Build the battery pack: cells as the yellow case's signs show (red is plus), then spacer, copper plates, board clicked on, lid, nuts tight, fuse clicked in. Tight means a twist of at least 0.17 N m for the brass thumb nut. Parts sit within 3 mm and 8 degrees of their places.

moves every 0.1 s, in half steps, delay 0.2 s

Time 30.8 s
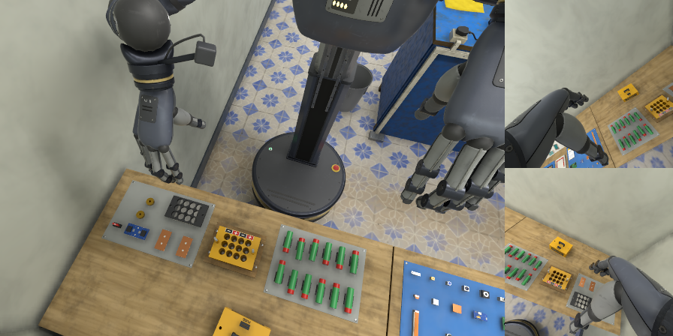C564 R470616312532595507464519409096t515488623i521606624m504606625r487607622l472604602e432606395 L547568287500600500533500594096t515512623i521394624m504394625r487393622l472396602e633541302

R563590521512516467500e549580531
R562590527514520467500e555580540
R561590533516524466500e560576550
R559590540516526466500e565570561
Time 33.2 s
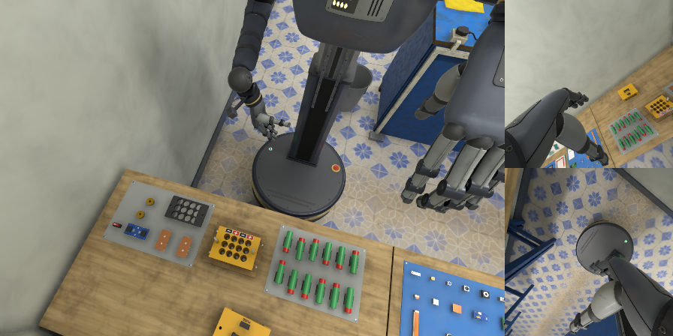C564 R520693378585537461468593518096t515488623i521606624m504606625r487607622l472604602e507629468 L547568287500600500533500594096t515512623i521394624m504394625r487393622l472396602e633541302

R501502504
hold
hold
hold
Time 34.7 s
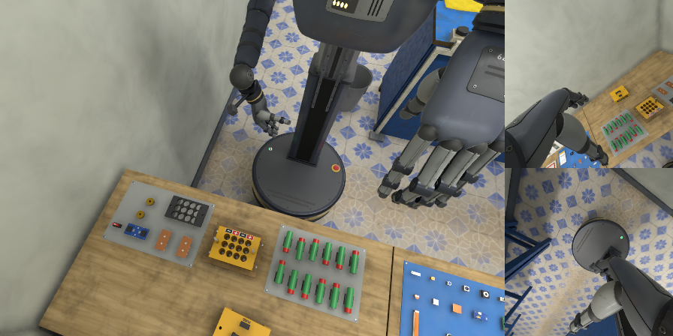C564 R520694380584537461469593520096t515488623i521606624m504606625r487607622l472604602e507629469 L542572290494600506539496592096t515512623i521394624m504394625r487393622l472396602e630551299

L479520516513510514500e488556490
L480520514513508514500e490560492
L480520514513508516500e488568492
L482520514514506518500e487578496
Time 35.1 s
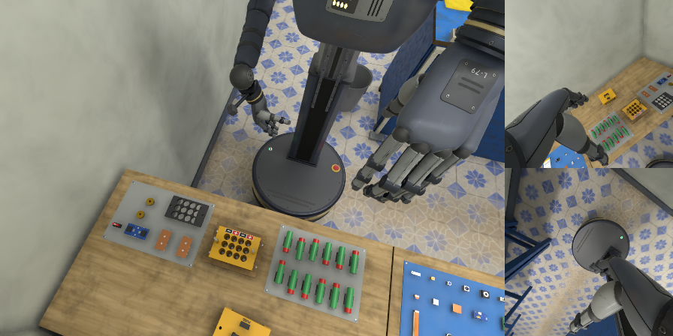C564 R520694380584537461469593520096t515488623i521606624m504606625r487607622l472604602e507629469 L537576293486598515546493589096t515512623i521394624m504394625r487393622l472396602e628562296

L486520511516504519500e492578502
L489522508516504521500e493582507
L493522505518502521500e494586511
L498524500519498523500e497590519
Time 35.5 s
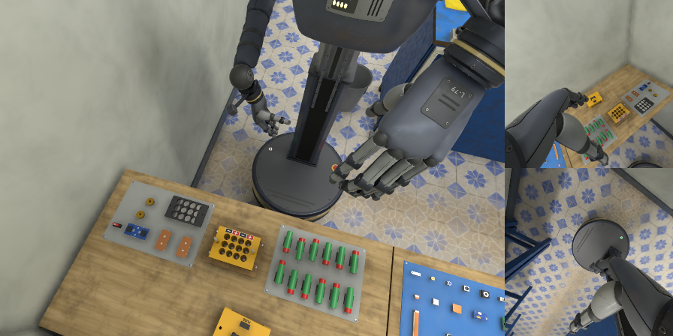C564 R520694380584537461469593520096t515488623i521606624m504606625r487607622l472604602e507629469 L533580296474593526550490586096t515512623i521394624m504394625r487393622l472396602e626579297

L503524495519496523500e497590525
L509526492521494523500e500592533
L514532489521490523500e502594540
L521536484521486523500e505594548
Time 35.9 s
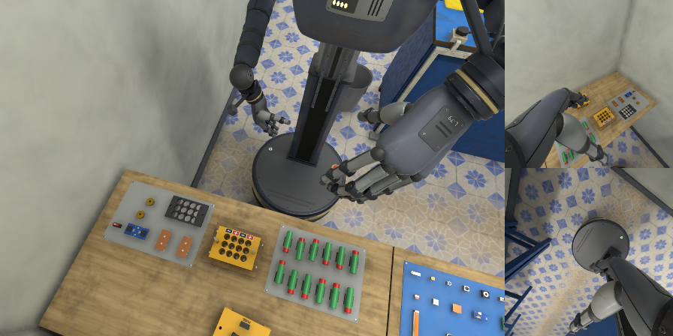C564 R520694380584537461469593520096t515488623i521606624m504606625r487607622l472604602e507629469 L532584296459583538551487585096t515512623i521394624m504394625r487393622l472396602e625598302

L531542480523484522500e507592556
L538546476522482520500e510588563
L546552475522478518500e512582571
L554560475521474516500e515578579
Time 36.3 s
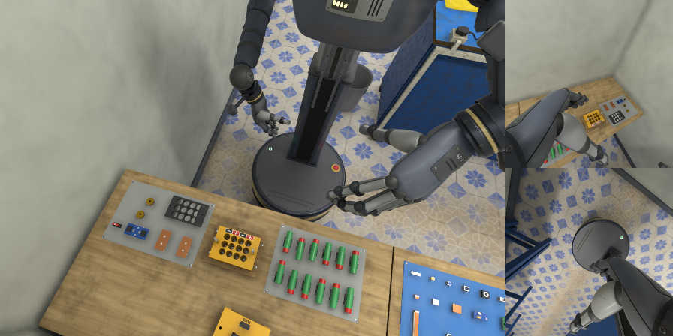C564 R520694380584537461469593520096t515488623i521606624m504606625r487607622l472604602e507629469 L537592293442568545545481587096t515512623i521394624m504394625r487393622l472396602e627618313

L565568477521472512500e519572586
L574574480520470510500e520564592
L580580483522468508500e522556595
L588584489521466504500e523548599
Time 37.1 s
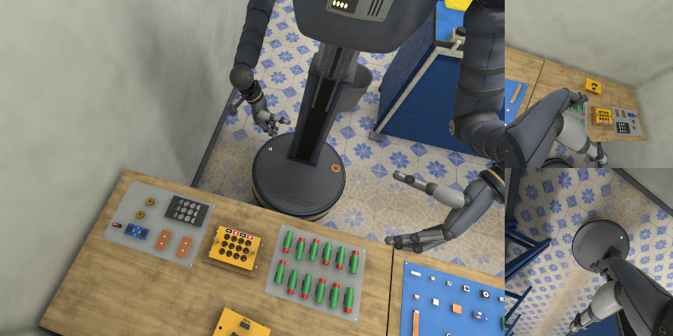C564 R520694380584537461469593520096t515488623i521606624m504606625r487607622l472604602e507629469 L568622285416546529508457590096t515512623i521394624m504394625r487393622l472396602e636642354

L616584531518466488500e526504603
L618578541517468484500e525498601
L619570548517468482500
L618562555517470482500
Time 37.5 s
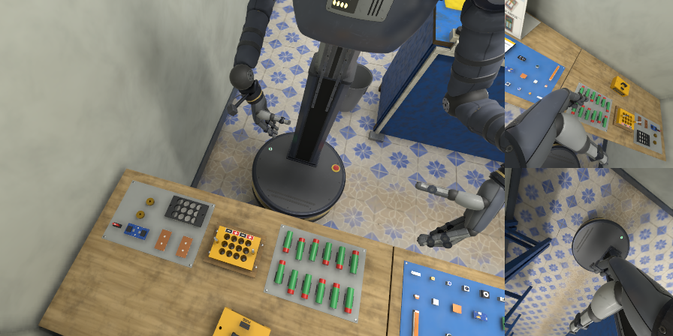C564 R520694380584537461469593520096t515488623i521606624m504606625r487607622l472604602e507629469 L592641289414549514483446582096t515512623i521394624m504394625r487393622l472396602e641644376

L615554559515472481500
L612546562514476479500
L606536565514478479500
L600528564514478479500
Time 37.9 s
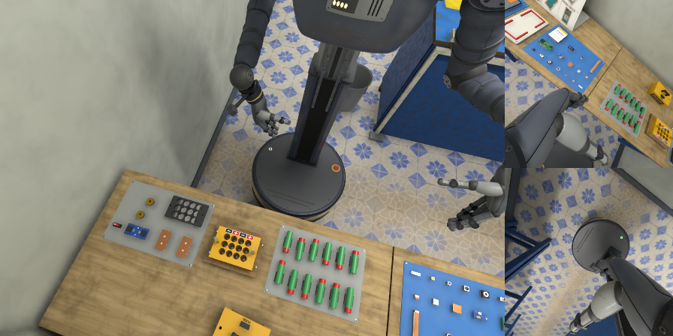C564 R520694380584537461469593520096t515488623i521606624m504606625r487607622l472604602e507629469 L618654301419559501458441569096t515512623i521394624m504394625r487393622l472396602e646639395

L594520564512480479500e516464564
L587514563512484479500e518462560
L580508558511486482500e514464552
L571502554509486482500e511468545
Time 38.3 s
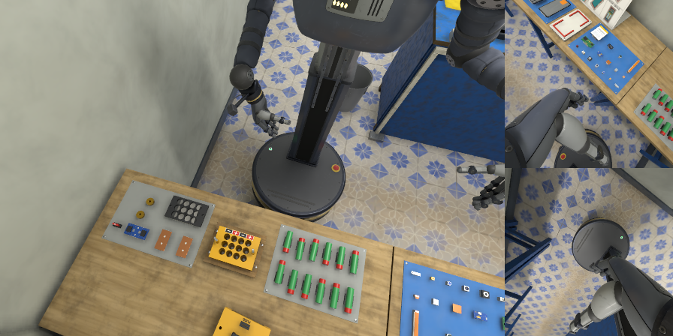C564 R520694380584537461469593520096t515488623i521606624m504606625r487607622l472604602e507629469 L640660314429571496440443556096t515512623i521394624m504394625r487393622l472396602e649632409

L562498549509488484500
L553496543508492486500
L544496536506494489500
L536496528506494489500e506478521
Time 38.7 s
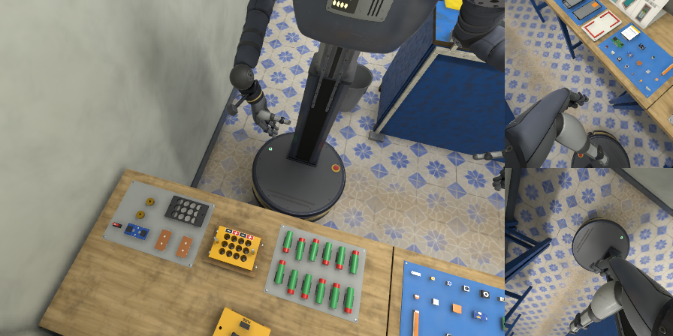C564 R520694380584537461469593520096t515488623i521606624m504606625r487607622l472604602e507629469 L655660325439579495428448546096t515512623i521394624m504394625r487393622l472396602e650626418

L526494521504496491500e507480517
L517496513503498495500
L507498507502498498500
hold
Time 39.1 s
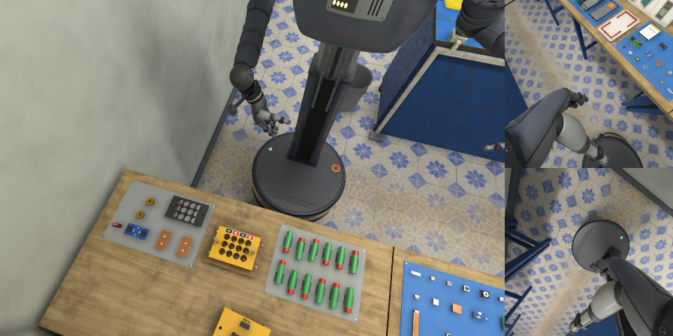C564 R520694380584537461469593520096t515488623i521606624m504606625r487607622l472604602e507629469 L662660331445583495423452541096t515512623i521394624m504394625r487393622l472396602e651622422

hold
hold
B500500496
B500500488
L500500500 B500500478
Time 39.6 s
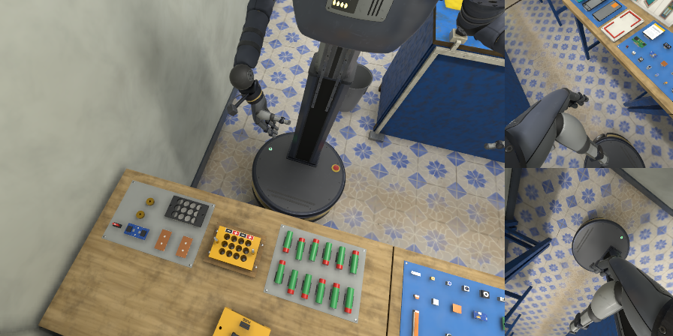C564 R520694380584537461469593520096t515488623i521606624m504606625r487607622l472604602e508629469 L663659332446584495422452541096t515512623i521394624m504394625r487393622l472396602e651622422

R498500500500502500500 B500500468
L498500498 B500500458
B500500449
B500500442
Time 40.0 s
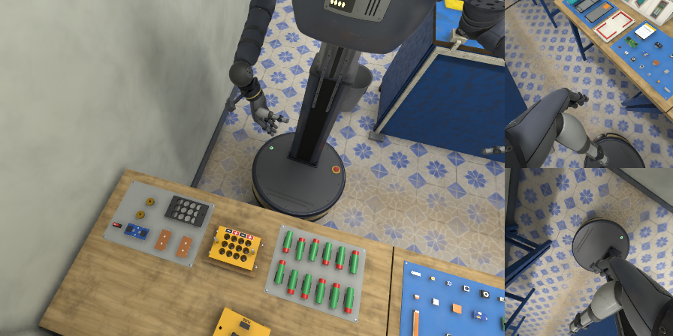C564 R518694383581537454470593523096t515488623i521606624m504606625r487607622l472604602e513629474 L657659324445584499425452546096t515512623i521394624m504394625r487393622l472396602e652622414

B500500436
B500500430
R500500502 L500500498 B500500424
B500500421
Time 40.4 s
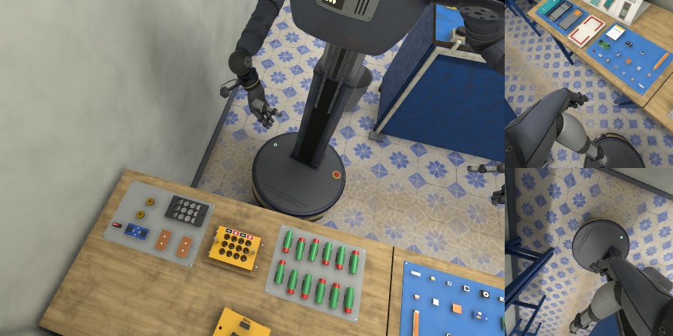C564 R514694391572537441475593527096t515488623i521606624m504606625r487607622l472604602e525629482 L640660309446584509435452558096t515512623i521394624m504394625r487393622l472396602e651622397

B500500419
B500500418
B500500417
B500500418
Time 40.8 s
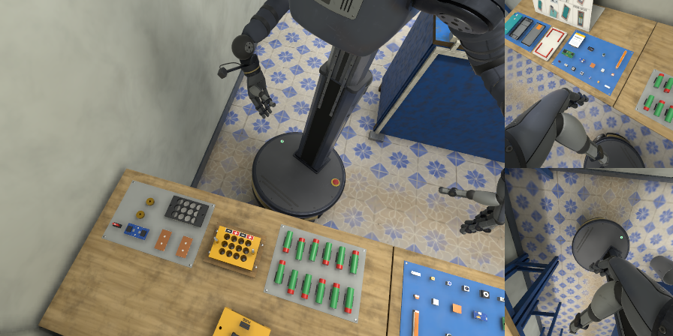C564 R510694403556537426482593533096t515488623i521606624m504606625r487607622l472604602e543628488 L613660293450584521450452572096t515512623i521394624m504394625r487393622l472396602e645622376

B500500421
B500500425
B500500430
B500500436
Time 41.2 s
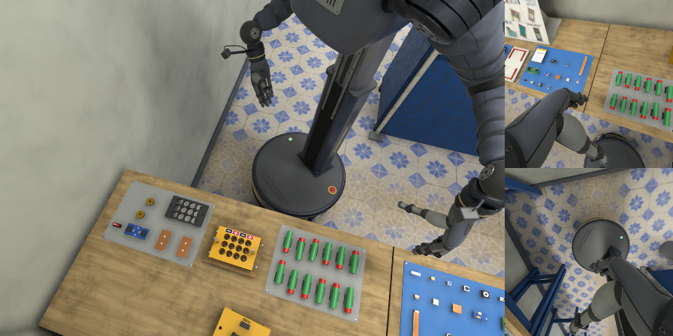C564 R510694415537537415490593536096t515488623i521606624m504606625r487607622l472604602e561628490 L584660284456584533469452582096t515512623i521394624m504394625r487393622l472396602e634622357

B500500444
B500500452
L502500502 B500500461
R500500498 B500500470
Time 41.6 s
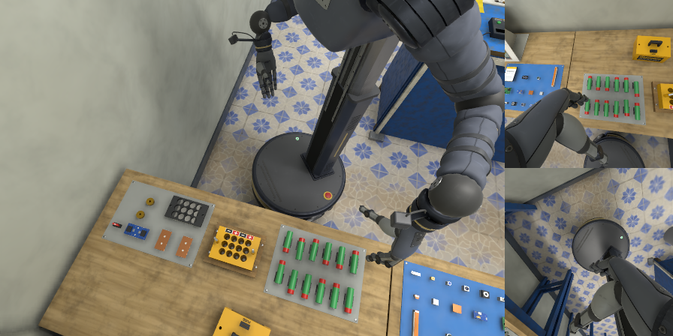C564 R511694424520537409497593537096t515488623i521606624m504606625r487607622l472604602e575628489 L560660282463584540484452586096t515512623i521394624m504394625r487393622l472396602e623622346

B500500479
B500500489
L502500500 B504500497
B514500501
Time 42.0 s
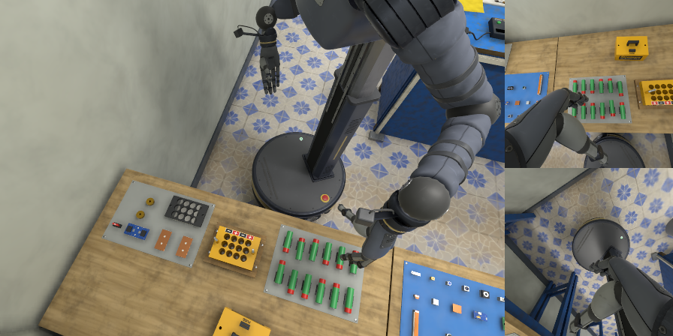C564 R512694428513537408500593537096t515488623i521606624m504606625r487607622l472604602e580628488 L550660283466584543491452587096t515512623i521394624m504394625r487393622l472396602e619622342

B528500501
B542500501
B553500500
B559500500
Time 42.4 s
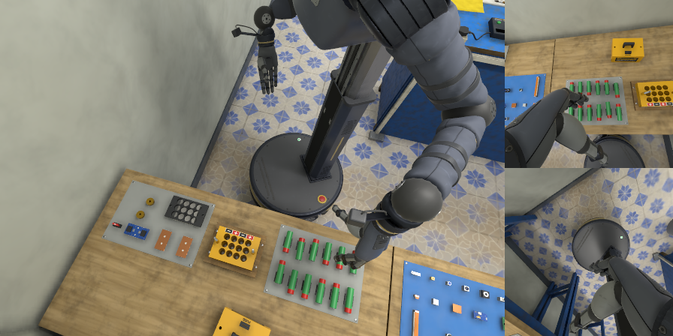C564 R503694426513537408499593537096t515488623i521606624m504606625r487607622l472604602e570628485 L541659281466584543491452587096t515512623i521394624m504394625r487393622l472396602e609622340

B562500500
B561500500
B557500500
B550500500
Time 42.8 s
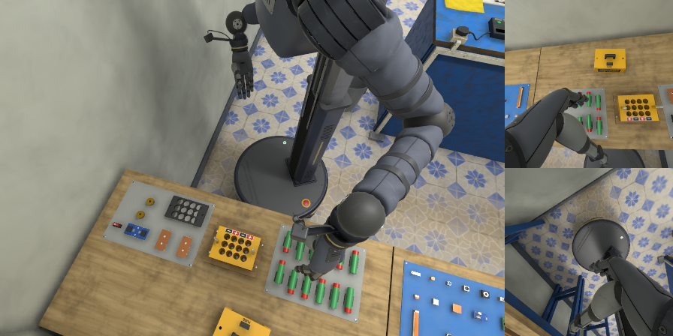C564 R477694419513537408500593537096t515488623i521606624m504606625r487607622l472604602e545629479 L515660274466584543491452587096t515512623i521394624m504394625r487393622l472396602e584622333

B539500500
B526500500
B512500501
B503500506
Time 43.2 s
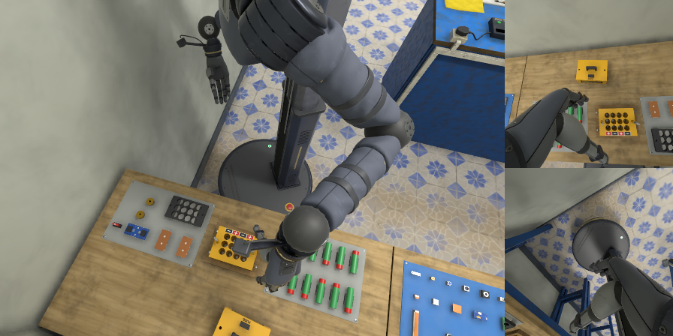C564 R459694415513537408500593537096t515488623i521606624m504606625r487607622l472604602e528629475 L497660270467584543491452587096t515512623i521394624m504394625r487393622l472396602e567622329

B501500518
B504500533
L498500498 B506500547
R493502497 B508500558
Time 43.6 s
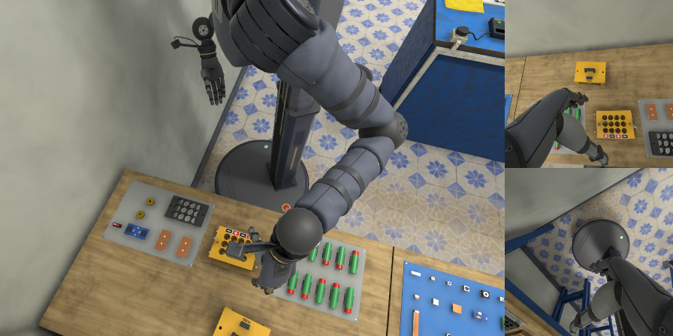C564 R459694414516537408498593537096t515488623i521606624m504606625r487607622l472604602e523628475 L502659269465584542489452587096t515512623i521394624m504394625r487393622l472396602e569622331

R497500496500498500500 L500500500 B510501566
B511501572
L504500501 B511501575
B510501576
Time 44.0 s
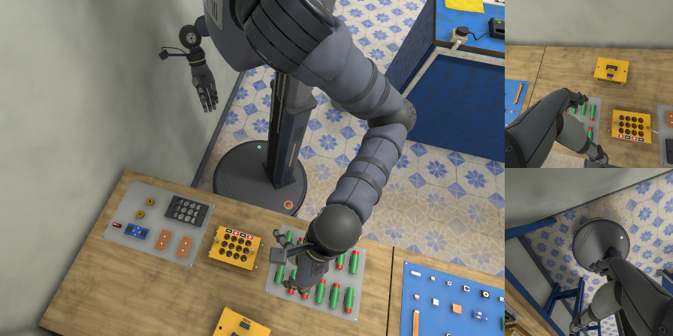C564 R453694403532537413492593536096t515488623i521606624m504606625r487607622l472604602e504629475 L521659269458584535473452583096t515512623i521394624m504394625r487393622l472396602e577622343

B510501573
B510501568
B509501560
B507501550
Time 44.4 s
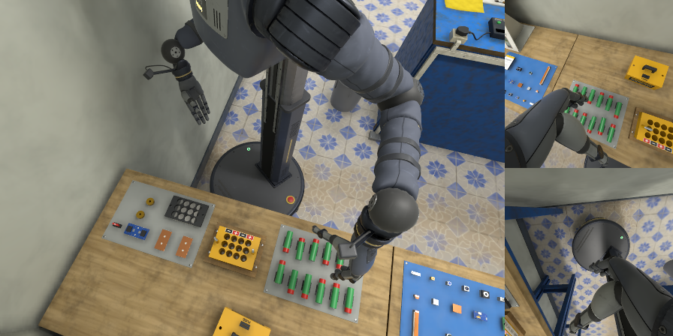C564 R450694389551537422484593534096t515488623i521606624m504606625r487607622l472604602e484629471 L545659273451584525456452576096t515512623i521394624m504394625r487393622l472396602e583622357

B505500537
R500500502 L498500500 B503500523
B501500510
R498500502 L498500498
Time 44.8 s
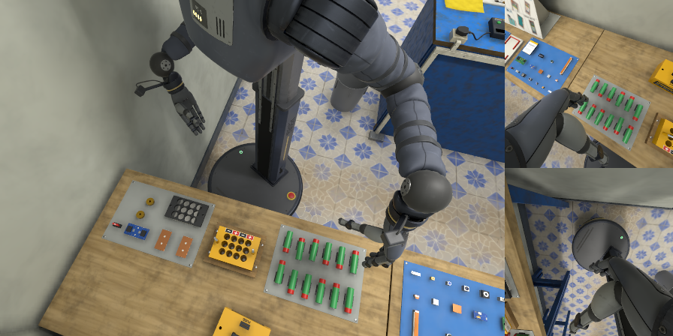C564 R449694380561537430479593531096t515488623i521606624m504606625r487607622l472604602e473629467 L559660278448584518446452569096t515512623i521394624m504394625r487393622l472396602e585622366

hold
hold
hold
Lm500501500
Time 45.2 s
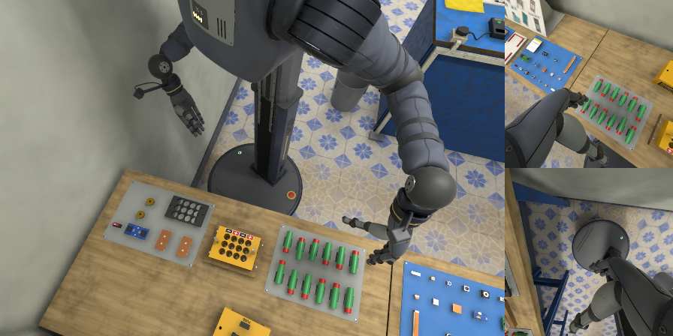C564 R449694380561537430479593531096t515488623i521606624m504606625r487607622l472604602e473629467 L560660279448584518445452568096t515512623i521394624m504394625r487393622l472396602e585622366

Li498500500m500515500r500508501l500501501
Li496500500m500547485r500538496l502520507
Li495500500m501554465r502562471l505552498
Lm502539454r502551450l507561471
Li498500500m502516466r503523453l505538452
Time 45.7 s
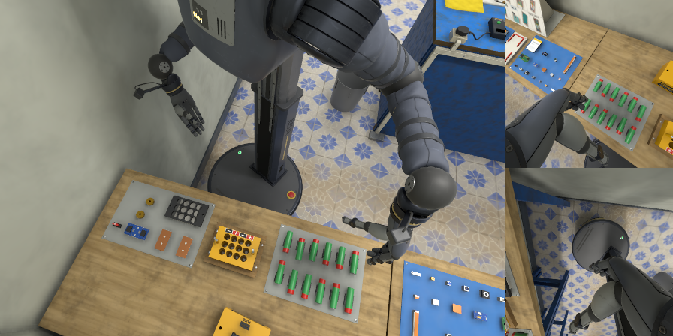C564 R449694380561537430479593531096t515488623i521606624m504606625r487607622l472604602e473629467 L560660279448584518445452568085t515512623i518395624m504430617r487422620l473410608e585622366

Lm501504484l502511465
Ll500499484
Lr500500498
L491496494498512502500t500492501i500508501r500500499l500500497
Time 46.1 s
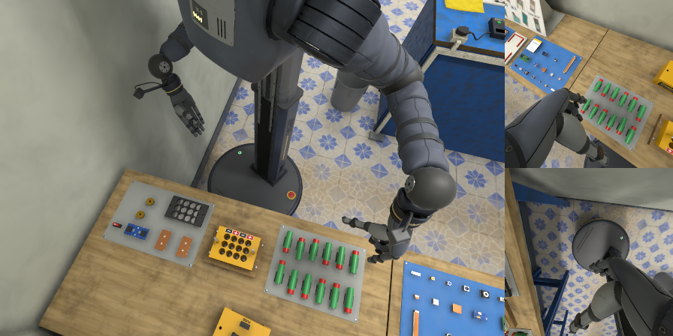C564 R449694380561537430479593531096t515488623i521606624m504606625r487607622l472604602e473629467 L560660278448584518445452568072t515512623i515395624m506456575r490460568l479461563e585622366

L476488480494534509500t500488502i500511502
L461486467490552514500t500487501i500513501
L454492460490560514500t500488500i500513500
L449502459490562514500t500490500i500511500
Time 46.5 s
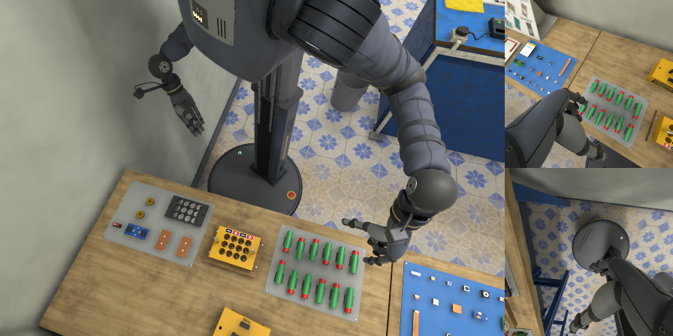C564 R449694380561537430479593531096t515488623i521606624m504606625r487607622l472604602e473629467 L555658275448582526464452580055t515501625i515406626m506456575r490460566l478461560e588621360

L449508459491562516500t500489500i500511500
L450514461489560516500t500489500i500512500
L450518463489560514500t500491500i500512500
L452524464489562514500t500491500i500511500
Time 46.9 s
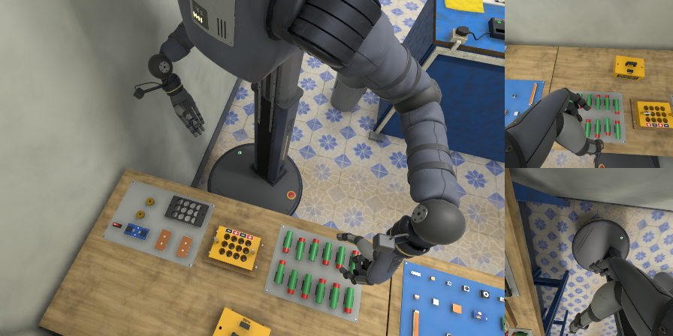C564 R449694380561537430479593531096t515488623i521606624m504606625r487607622l472604602e473629467 L546659268454579541503455589036t515489625i515420626m506456575r490460566l478461560e591621345

L454528464489562514500t500491500i500505500
L457534466489560514500t500499499i500504499
L457538469491560516500t501493498i501510498m500500498r500500498l501499499
L460542473491562516500t500498500i500502500m500500499r500500499l501500500
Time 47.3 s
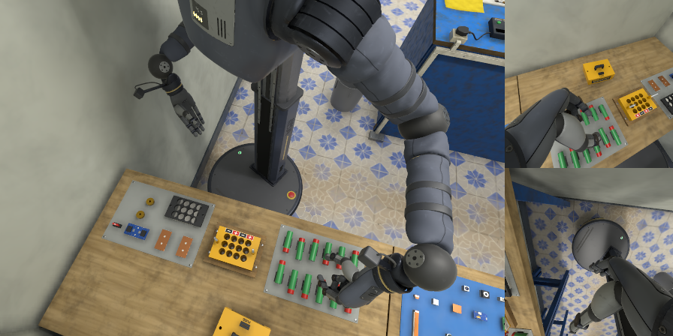C564 R449694380561537430479593531096t515488623i521606624m504606625r487607622l472604602e473629467 L535665260469578554552466579018t515477625i516432625m506456574r490460566l478461560e589622328

L465546476489562514500t500491499i500506499m500500499r500500499l500500499
L470548479487560515500t499500501i499496501m500500501r500500501l500500501
L472552481489560514500
L475554484489562514500
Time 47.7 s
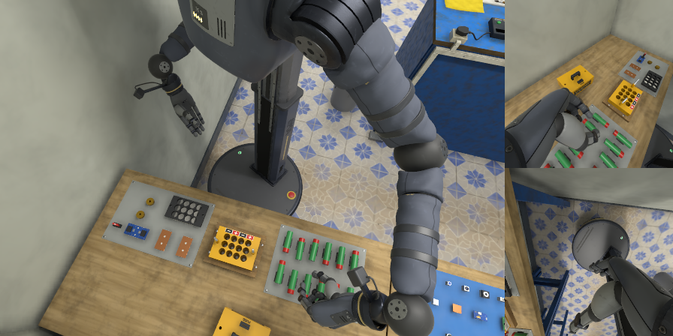C564 R449694380561537430479593531096t515488623i521606624m504606625r487607622l472604602e473629467 L529673256484579559582477553010t515472624i516437625m506456573r490460565l479461559e581624311

L479556488489562516500t500501500
L484558493489560516500i500499500
L487560496489560514500
L491560498489558514500
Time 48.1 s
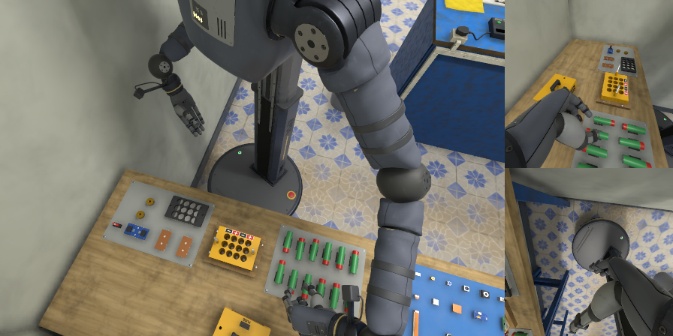C564 R449694380561537430479593531096t515488623i521606624m504606625r487607622l472604602e473629467 L525685252501583556599490513014t515474624i515433626m506456574r490460566l479461560e567625297

L494556499490552512500
L496544501493536507500
L500526500496516503500
hold
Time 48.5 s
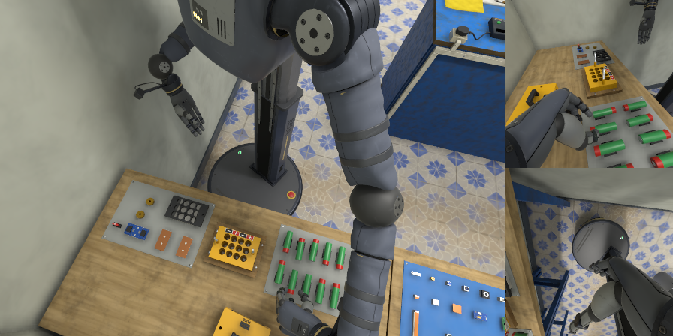C564 R449694380561537430479593531096t515488623i521606624m504606625r487607622l472604602e473629467 L523698252513587548597499474015t515474624i515433625m506456574r490460566l479461560e553625288

L500502500498500500500
hold
L500500500
hold
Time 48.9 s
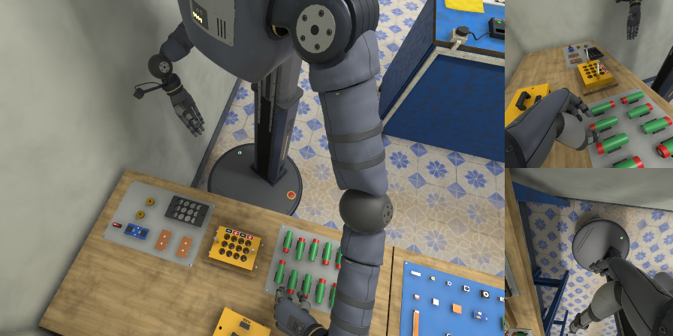C564 R449694380561537430479593531096t515488623i521606624m504606625r487607622l472604602e473629467 L523700252514587546596500471015t515474624i515433625m506456574r490460566l479461560e552625287

L500506500
L502518500
L502526500500498500500
L502526500
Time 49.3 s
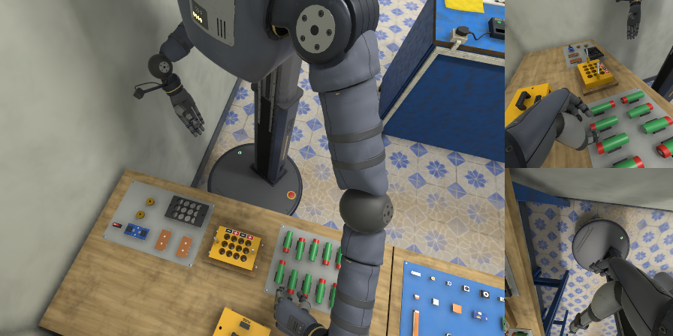C564 R449694380561537430479593531096t515488623i521606624m504606625r487607622l472604602e473629467 L523701252514588546596500471015t515474624i515433625m506456574r490460566l479461560e550625287

L500520500
hold
hold
hold
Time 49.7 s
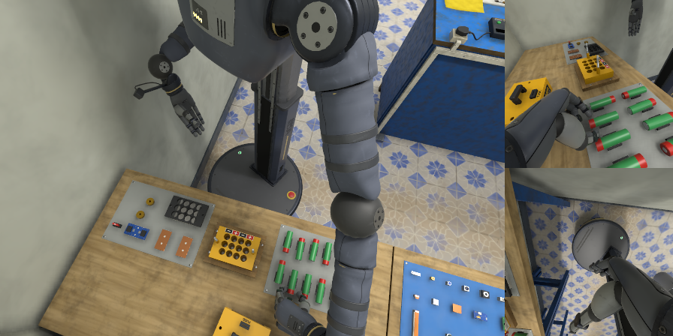C564 R449694380561537430479593531096t515488623i521606624m504606625r487607622l472604602e473629467 L524706252514587547596500472015t515474624i515433625m506456574r490460566l479461560e546625285

hold
L500504500t500496500i500504500
L500508500t500495500i500505500
L498508500t500495500i500505500
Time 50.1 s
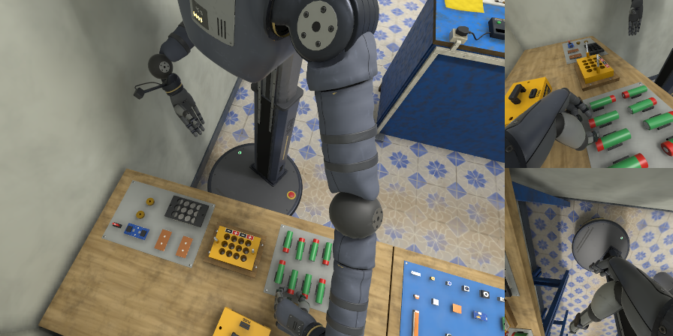C564 R449694380561537430479593531096t515488623i521606624m504606625r487607622l472604602e473629467 L524706252514588546596500472015t515474624i515433625m506456574r490460566l479461560e546625285

L500506500t500496500i500506500
Lt500496500i500506500
L500504502t499500500i500502500
L500506502t500492498i501508497m500500499r500500499l500500499
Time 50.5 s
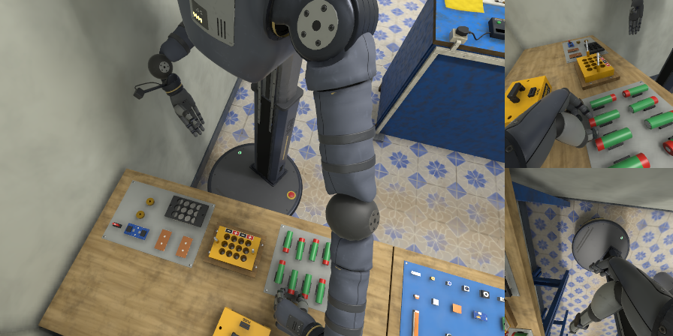C564 R449694380561537430479593531096t515488623i521606624m504606625r487607622l472604602e473629467 L523707252514588546596500472006t515469625i515439626m506456574r490460566l479461560e544624284

L502504502t501485495i503515494m500500497r500500497l500500497
L502488502t501479493i503520492
L502470502t501480493m500500497r500500497l501500497
L502456500t501483494i503517494m500500497r500500497
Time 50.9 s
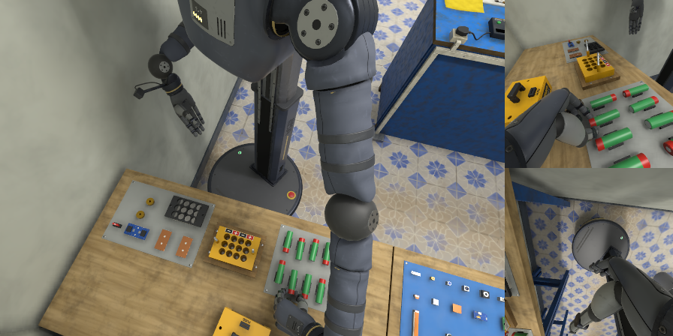C564 R449694380561537430479593531096t515488623i521606624m504606625r487607622l472604602e473629467 L523707252514588546596500472005t516468624i516440625m506456572r490460564l479461558e546625285

L498452502t501489497i502511497m500500497r500500497l501499498
L493440507493498503500t501487496i502513496m500500497r500500497l500500498
L488430512485498505500t502484495i503517494m500500497r500500497l500500498
L484432521472498505500t502482494i503519493m500500497l500500498
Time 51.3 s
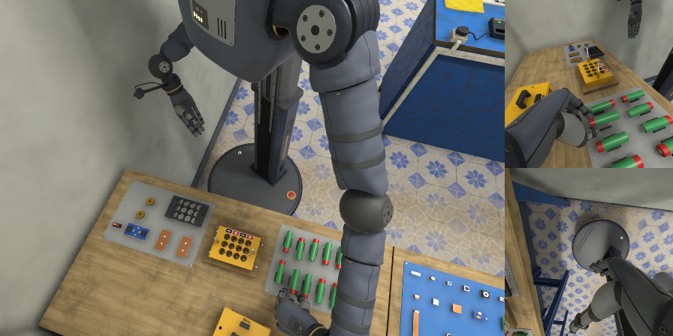C564 R449694380561537430479593531096t515488623i521606624m504606625r487607622l472604602e473629467 L523698252514588546596500472005t515468624i516440626m506456569r490460561l479460555e557626290

L477442529465498507500t502480493i504520492m500500497r500499498l500499498
L470448536459496510500m500500497
L458448547451496511500r499499498l500499499
L450452556445496512500m500499498r499499499l500499499
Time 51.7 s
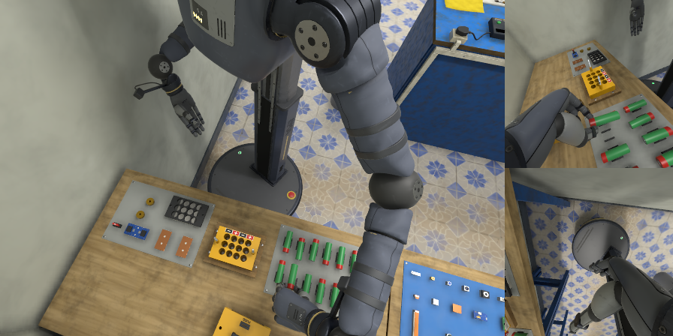C564 R449694380561537430479593531096t515488623i521606624m504606625r487607622l472604602e473629467 L520685256509596525596497474004t515467624i517440626m507456565r491459558l479460552e574625304

L443458562441496513500e536516611
L439466565441496513500t505481493r500498499e519524619
L437474567441496513500e503524624
L437484567441496513500e489524632
